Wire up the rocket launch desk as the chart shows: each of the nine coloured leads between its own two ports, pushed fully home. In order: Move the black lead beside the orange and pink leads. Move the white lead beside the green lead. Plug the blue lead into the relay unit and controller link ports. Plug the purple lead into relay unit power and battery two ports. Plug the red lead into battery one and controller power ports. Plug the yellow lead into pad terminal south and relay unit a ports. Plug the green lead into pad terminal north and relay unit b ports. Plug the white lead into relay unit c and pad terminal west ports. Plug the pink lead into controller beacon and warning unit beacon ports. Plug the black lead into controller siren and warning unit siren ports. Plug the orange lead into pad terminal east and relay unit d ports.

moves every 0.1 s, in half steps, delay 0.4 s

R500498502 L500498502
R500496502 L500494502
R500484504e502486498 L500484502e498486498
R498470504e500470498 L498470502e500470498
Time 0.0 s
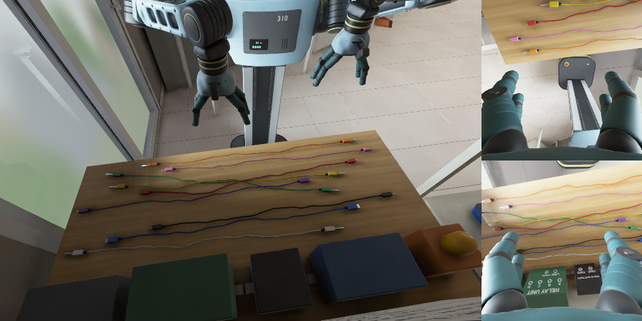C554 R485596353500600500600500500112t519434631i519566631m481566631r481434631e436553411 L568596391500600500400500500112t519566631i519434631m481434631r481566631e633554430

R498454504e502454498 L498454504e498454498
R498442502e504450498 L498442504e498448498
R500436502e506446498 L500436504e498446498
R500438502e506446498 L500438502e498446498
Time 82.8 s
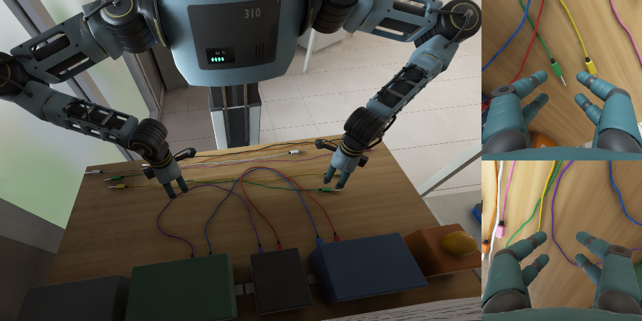C554 R442646331501600500546500411038t519473631i519527631m481528631r481473631e374564354 L569648339500600500547501589038t519527631i519473631m481472631r481528631e620563388

R411532555500524502500 L518524546500476500500
R437528537500514502500 L513522533500488500500
R465518517 L506516521
hold
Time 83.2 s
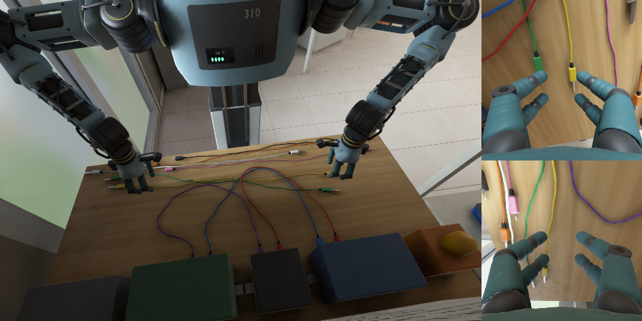C554 R416649337501600500514500401038t519473631i519527631m481528631r481473631e367551378 L573650347500600500515500599038t519527631i519473631m481472631r481528631e621560396

R496502502
hold
hold
hold
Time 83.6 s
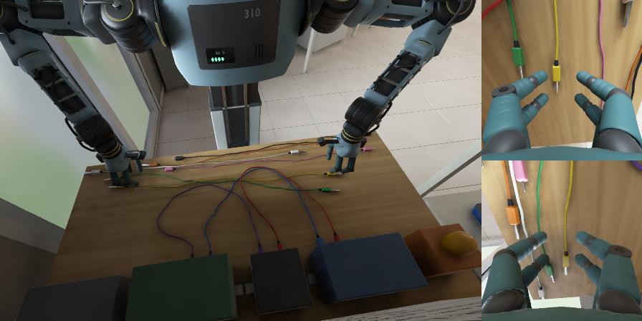C554 R403654345500600500503500400038t519473631i519527631m481528631r481473631e368546388 L576654354500600500503500600038t519527631i519473631m481472631r481528631e621559401

hold
R504500500
hold
R504500500
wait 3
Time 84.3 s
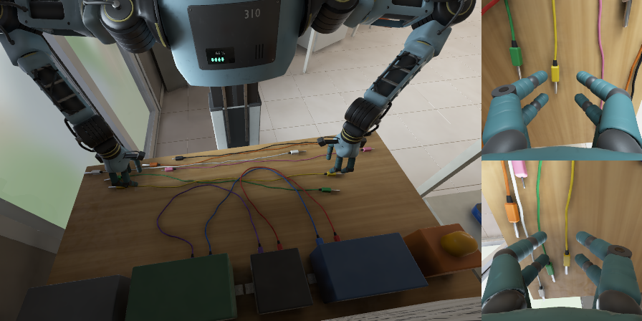C554 R402654345500600500503500400038t519473631i519527631m481528631r481473631e368546387 L576654354500600500503500600038t519527631i519473631m481472631r481528631e621559401

B501496500
B503487500
B505478500
B505478500
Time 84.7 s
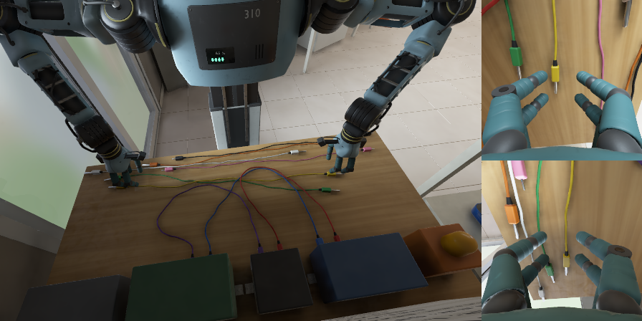C554 R403655345500600500503500400038t519473631i519527631m481528631r481473631e367547387 L576654354500600500503500600038t519527631i519473631m481472631r481528631e621559401

hold
hold
hold
hold
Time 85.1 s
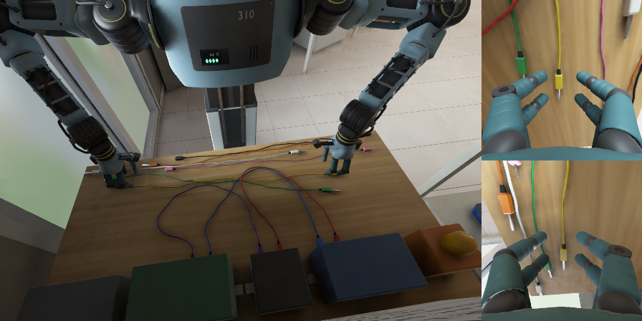C554 R397654343499600500503500400038t519473631i519527631m481528631r481473631e363547385 L570655352500600500503500600038t519527631i519473631m481472631r481528631e616559399

hold
hold
hold
hold
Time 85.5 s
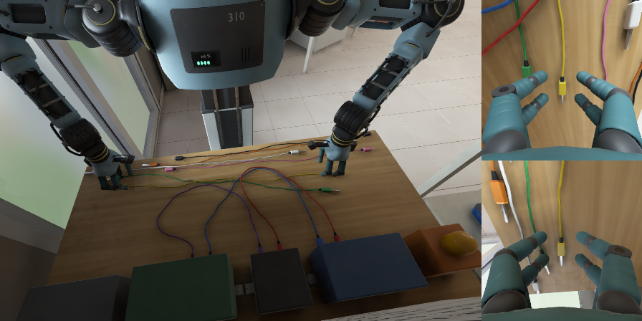C554 R396654342500600500503500400038t519473631i519527631m481528631r481473631e360547384 L569655352500600500503500600038t519527631i519473631m481472631r481528631e614558398

hold
R504498502500500500500
R502498502
hold
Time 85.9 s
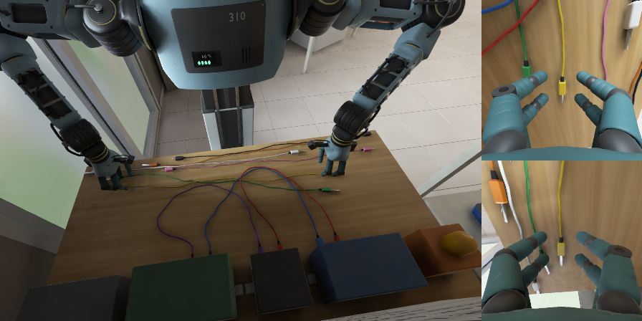C554 R395655342500600500503500400038t519473631i519527631m481528631r481473631e360547384 L568654351500600500503500600038t519527631i519473631m481472631r481528631e614559398

R498502502t500505500i500495500m500495500r500505500 L498502502t500496500i500505500m500504500r500495500
R498514502 L498512502
R498526502t500505500i500495500 L498526502t500496500i500505500m500504500r500495500
R498534502t500505500i500495500m500495500r500504500 L500534502t500496500i500505500m500504500r500495500
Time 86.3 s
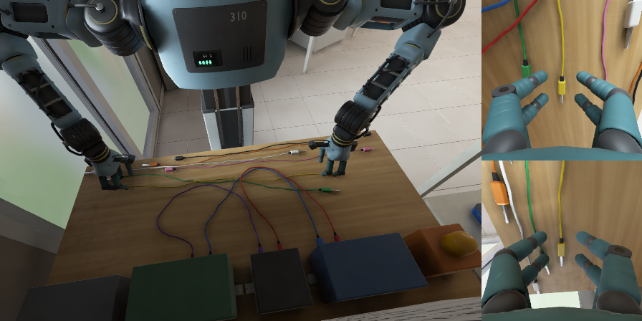C554 R396654342500600500503500400038t519473631i519527631m481528631r481473631e360547384 L569654351500600500503500600038t519527631i519473631m481472631r481528631e614559398

R498534502t500505500i500495500m500495500r500504500 L500536502t500496500i500505500m500504500r500495500
R498532502t500505500i500495500r500504500 L500532502t500496500i500505500m500504500r500495500
R500528502t500505500i500495500m500495500r500504500 L500526502t500496500i500505500m500504500r500495500
R500520502t500505500i500495500m500496500r500504500 L500518502500500498500t500496500i500505500m500504500r500495500
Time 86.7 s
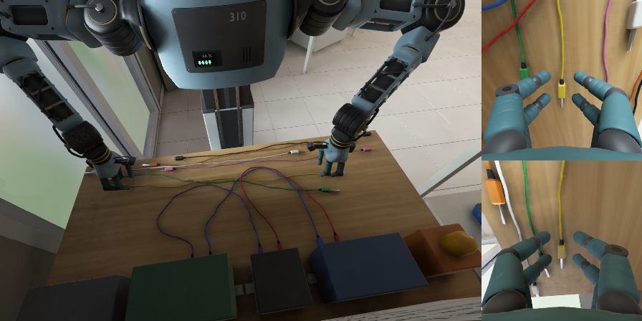C554 R395657342500600500503500400029t519477631i519523631m481523631r481477631e360548383 L568657352500600500503500600030t519523631i519477631m481476631r481523631e614560397

R500512502t500505500i500495500m500496500r500504500 L500512502t500496500i500505500m500504500r500495500
R500506502500500502500t500505500i500495500m500496500r500504500 L500508502t500496500i500505500m500504500r500495500
Rt500505500i500495500m500496500r500504500 Lt500496500i500505500m500504500r500495500
Rt500505500i500495500m500496500r500504500 Lt500496500i500505500m500504500r500495500
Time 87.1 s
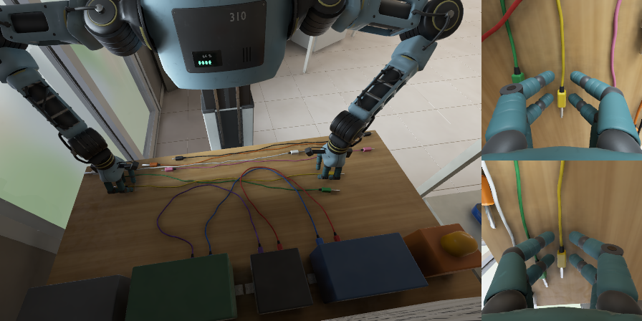C554 R395663342500600500503500400017t519484631i519517631m481518631r481482631e360551378 L568663352500600500503500600018t519518631i519483631m481480631r481517631e613563394

Rt500505500i500495500m500498500r500504500 Lt500496500i500505500m500501500r500499500
Rt500505500i500495500m500501500r500499500 Lt500496500i500505500m500499500r500500499
Rt500505500i500495500 Lt500496500i500505500
Rt500506500i500494500 Lt500496500i500505500
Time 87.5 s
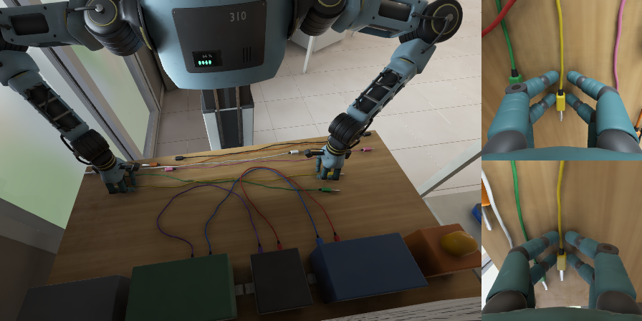C554 R395664342499600500503500400006t519490631i519512631m481514631r481485631e360551377 L568664352501600500503500600008t519513631i519489631m481484631r481513631e613564393

Rt500506500 Lt500496500i500505500
Rt500506499i500492499 Lt500495500i500506500
Rt500510495i500486493m500489496r500511496 Lt500494499r500501500
Rt500520488i500470482m500473487r500527487 Lt500493499i500506499
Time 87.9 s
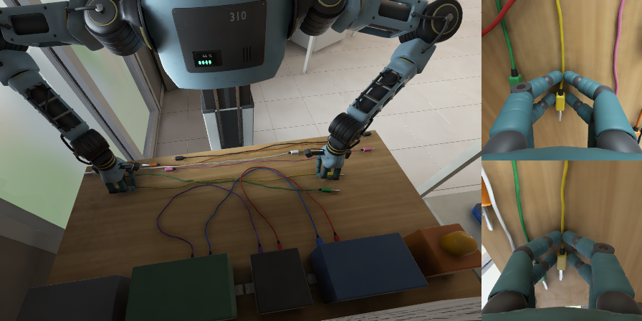C554 R395664342499600500503500400000t519493632i519509632m481515631r481485631e360551377 L568664352501600500503500600000t519509631i519493631m481483631r481513631e613564393

Rt500529480i500459468m500462475r500538475 Li500506498m500502500r500499500
Rt500530479i500458467m500461473r500538474 Lt500485493i500522488m500518493r500482493
Rm500462473 Lt500475485i500535475m500533482r500468482
Lt500470479i500543465m500539474r500462473
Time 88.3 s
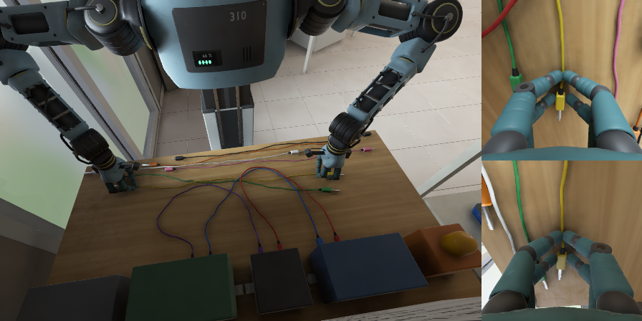C554 R395664342500600500503500400000t519494633i519509633m481514631r481486631e360551377 L568664352500600500503500600000t519508632i519494633m481483631r481513631e613564393

Li500542465
R500500502 L500500504
R499482508 L499482512
R497460516500498500500 L496462524502498500500
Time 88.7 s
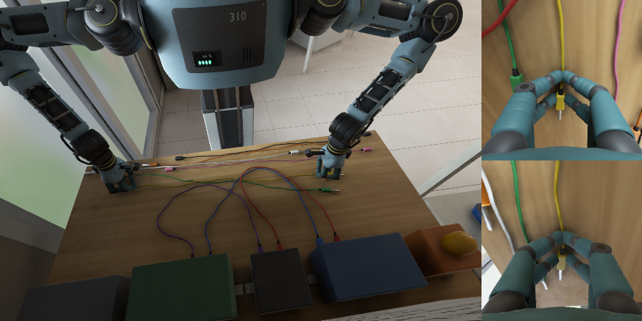C554 R395664342499600500503500400000t519497631i519507632m481512631r481489630e360551377 L568664351500600500503500600000t519506632i519495633m481486631r481510630e613564393

R495450534500496500500 L492450552510496501500
R492454552500494500500 L490454581520494502500
R491460561512492501500 L486464605538494505500
R491464561526492502500e505472533 L485472615554492506500
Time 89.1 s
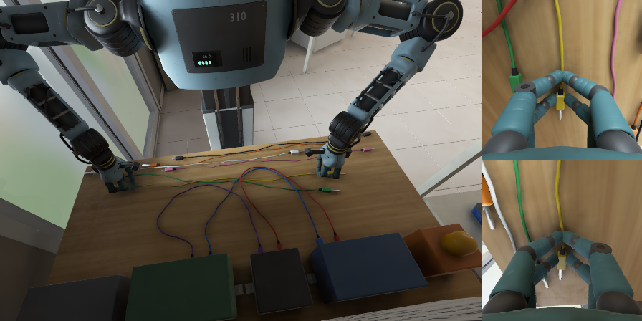C554 R395663343499600500503500400000t519497631i519507632m481512631r481489630e360551378 L568663352501600500503500600000t519505631i519495632m481487630r481510630e613563394

R492458546538492505500 L486466597558492507500
R496448526542492505500 L491456569552492506500
R500448496530492502500 L495452532538494503500
R506456470512494499500t499527481 L500454500524494502500
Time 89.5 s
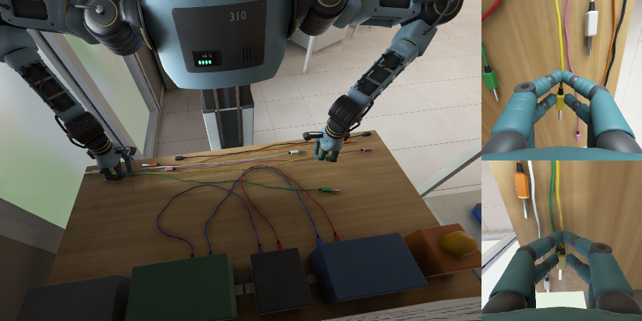C554 R394654352499600503507504400000t519497631i519507632m481512631r481489630e361543387 L566655367499599515500485599000t519505631i519495632m481487630r481510630e614557401

R509468435488496497500 L505462460502496498500
R513476407472498496500 L510468425482498497500
R515482385464500495500 L516476393460500493500
R518486373464500495500t500527481 L518482373448500492500
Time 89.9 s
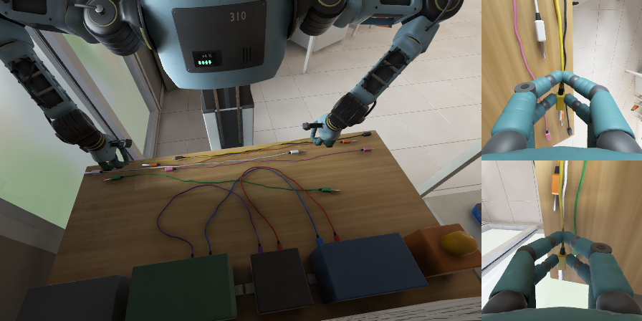C554 R393647356496597523511523403000t519497631i519507632m481512631r481489630e361541389 L565648379495592540496460591000t519505631i519495632m481487630r481510630e614556402

R519490363474500496500 L521488363444500492500
R521494359 L521492359446500494500
R521496357 L521496357462502497500
R521498359 L517498355t500473481
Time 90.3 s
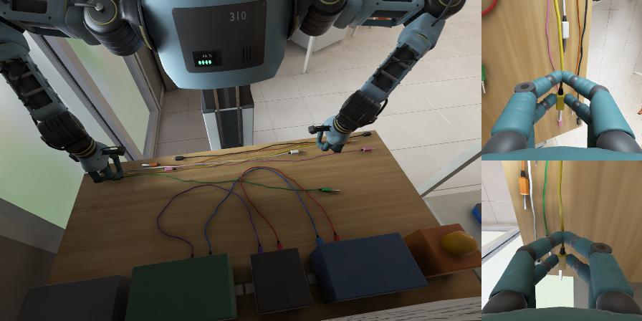C554 R395641338498600508513508401000t519497631i519507632m481512631r481489630e360543386 L567642364497596529494471595000t519505631i519495632m481487630r481510630e614556400

R519502367498490500500 L493498355492508499500e485538388
R514506379498476500500 L463496361496518500500
R505508408498458500500 L419492381496534500500
R497510438498444500500 L385490411496548500500
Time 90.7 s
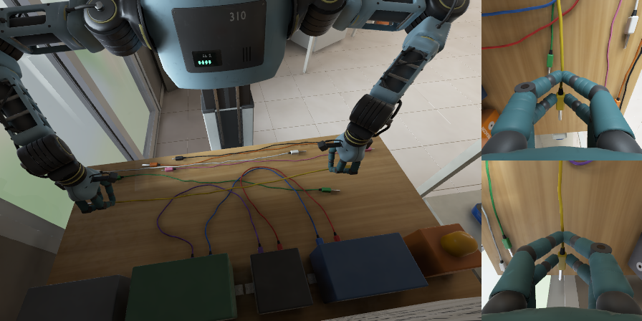C554 R398640313500600501513501401000t519497631i519507632m481512631r481489630e360551372 L570640338500600502494498600000t519505631i519495632m481487630r481510630e614558396

R492510471498434500500e510502475 L360488447498560500500
R489508493498430500500e502498494 L352486472498570500500
R486506505498428500500e498496504 L355486487498574500500
R485508511498428500500 L360488493498576502500
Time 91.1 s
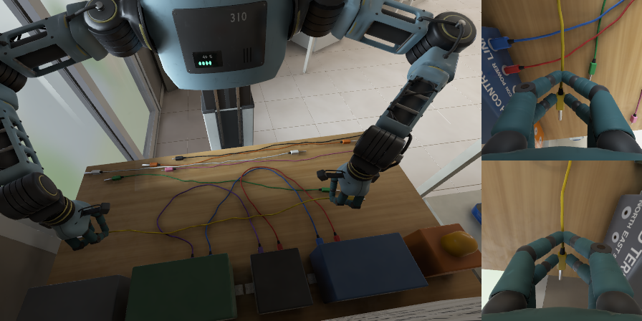C554 R400642292500600501530501405000t519497631i519507632m481512631r481489630e364560356 L562640314500600501508499600000t519505631i519495632m481487630r481510630e610565375

R483508509500428500500 L364488493498578502500
R483508509500428500500 L366488491500578502500e410504421
R483508507500428500500 L364488489500576502500e400498424
R484508505500428500500 L362488489500574502500
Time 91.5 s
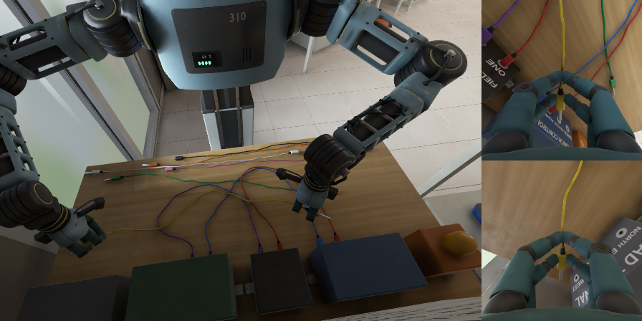C554 R398644290500600500568500427000t519497631i519507632m481512631r481489630e365560353 L536638308501600501549499587000t519505631i519495632m481487630r481510630e598570355

R482510505500428500500 L360486489498570502500
R482512503500428500500 L360488489498564502500
R480524494500440500500 L371504484498550502500
R479538486498454500500 L388526475498536502500
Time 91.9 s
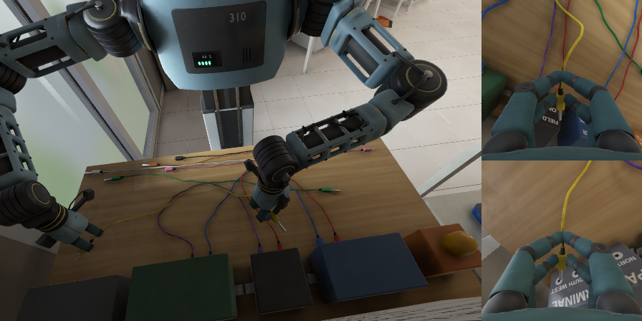C554 R395645291500600500593500464000t519497631i519507632m481512631r481489630e365560355 L511636306500600501584499554000t519505631i519495632m481487630r481510630e582571340

R484546477498472502500 L426542470498520502500
R490544473 L464546467
R500528480 L492532477
L503516488
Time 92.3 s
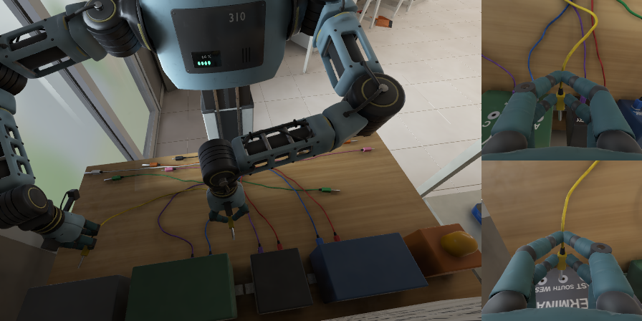C554 R391648291500600500600500501000t519497631i519507632m481512631r481489630e365560355 L488634304501600501598499522000t519505631i519495632m481487630r481510630e559571331

hold
hold
hold
hold
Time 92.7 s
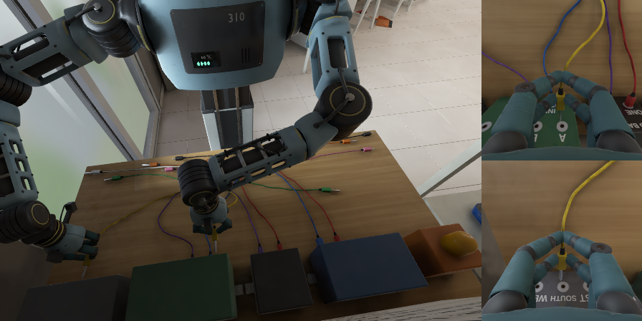C554 R389656286500600500599500514000t519497631i519507632m481512631r481489630e367564350 L478642298501600501599499513000t519504631i519495632m481487630r481510630e547574331

hold
hold
L506498504
R502496504
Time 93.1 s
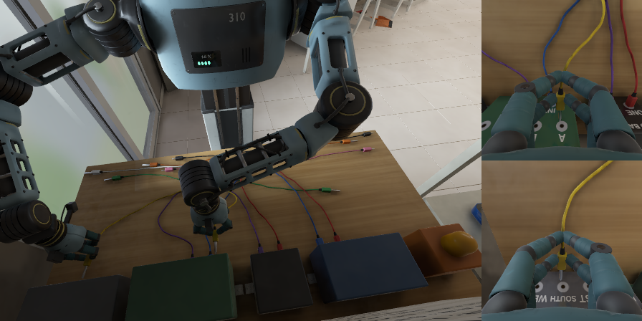C554 R389656286500600500599500513000t519497631i519507632m481512631r481489630e367564350 L478642298500600500599500513000t519504631i519495632m481487630r481510630e547575331

hold
hold
hold
hold
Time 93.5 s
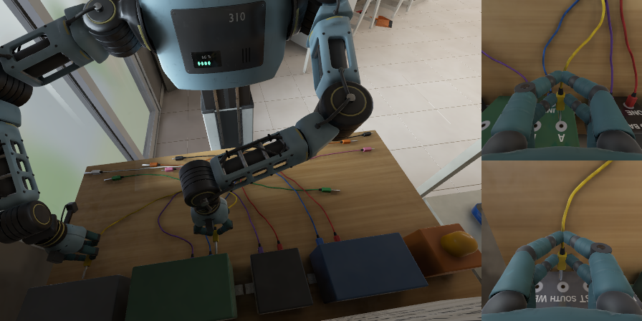C554 R389656286500600500599500513000t519497631i519507632m481512631r481489630e367564350 L478642298500600500599500513000t519504631i519495632m481487630r481510630e547575331

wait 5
R502498500 L502500500
R502498494500492500500 L502500494500498500500
R503498486500486500500 L503500488500496500500
R506498480 L503498484500496500500
R506496480500494500500 L505498484
R505496482 L505498486
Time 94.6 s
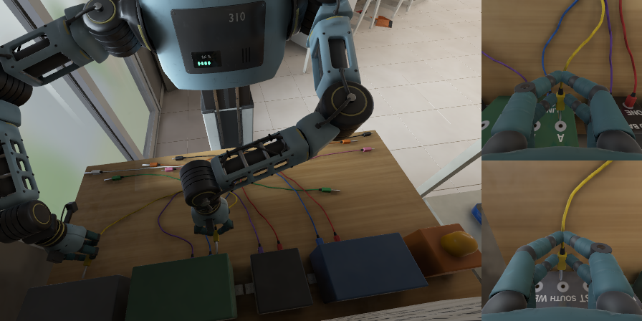C554 R389656286500600500599500513000t519497631i519507632m481512631r481489630e367564350 L479642298500600500599500513000t519504631i519495632m481487630r481510630e547575331

R503496484 L505498486
R505498482 L503498482
R506500476 L506498476
R506500474e518504471 L506498472
